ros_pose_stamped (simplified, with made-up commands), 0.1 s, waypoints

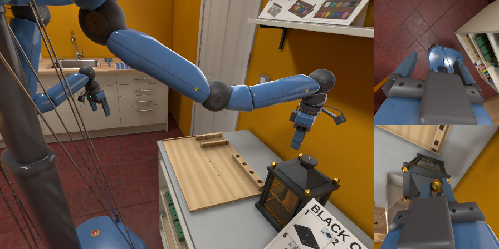R 469 -709 286, 1 0 -100, 100 -3 1, 29. L 303 239 157, 20 2 -98, 10 -99 0, 94. Base. Camera -267 -736 671, 72 50 -48, 59 -80 6
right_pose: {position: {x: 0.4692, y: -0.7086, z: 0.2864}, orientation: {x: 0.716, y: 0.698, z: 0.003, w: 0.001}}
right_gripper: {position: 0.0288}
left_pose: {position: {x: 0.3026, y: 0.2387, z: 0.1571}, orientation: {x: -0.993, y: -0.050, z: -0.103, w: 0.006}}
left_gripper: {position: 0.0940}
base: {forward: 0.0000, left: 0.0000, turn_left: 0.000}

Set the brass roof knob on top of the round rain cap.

right_pose: {position: {x: 0.4177, y: -0.7546, z: 0.3240}, orientation: {x: 0.622, y: 0.783, z: 0.001, w: 0.002}}
right_gripper: {position: 0.0000}
left_pose: {position: {x: 0.3030, y: 0.2389, z: 0.1566}, orientation: {x: -0.993, y: -0.050, z: -0.104, w: 0.006}}
base: {forward: 0.0000, left: 0.0006, turn_left: 0.001}
